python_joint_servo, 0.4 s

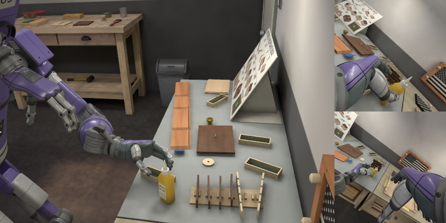R joints 117 59 -43 130 -97 111 -119, 416 -212 1159, 0 0 -100, 100 0 0, 96, tips 15 -12 123, 21 106 124, 4 106 125, -13 107 122. L joints 66 9 -58 97 -30 -64 145, 626 -80 950, 70 -66 -26, -69 -73 0, 58, tips 15 -10 124, 21 -83 126, 4 -84 125, -12 -84 122. Torso joints 400. Base. Camera 841 -786 1507, -22 86 -46, 97 21 -6
right.servo_j([2.049, 1.036, -0.752, 2.263, -1.690, 1.941, -2.071])
right.gripper.move(0.096)
right.move_thumb(0.015, -0.012, 0.123)
right.move_index(0.021, 0.106, 0.124)
right.move_middle(0.004, 0.106, 0.125)
right.move_ring(-0.013, 0.107, 0.122)
left.servo_j([1.147, 0.161, -1.016, 1.685, -0.517, -1.121, 2.523])
left.gripper.move(0.058)
left.move_thumb(0.015, -0.010, 0.124)
left.move_index(0.021, -0.083, 0.126)
left.move_middle(0.004, -0.084, 0.125)
left.move_ring(-0.012, -0.084, 0.122)
torso.move(0.400)
base.move(0.000, 0.000, 0.000)

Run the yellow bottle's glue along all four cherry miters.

right.servo_j([2.050, 1.033, -0.753, 2.262, -1.690, 1.942, -2.070])
left.servo_j([1.164, -0.025, -1.039, 1.464, -0.698, -1.254, 2.651])
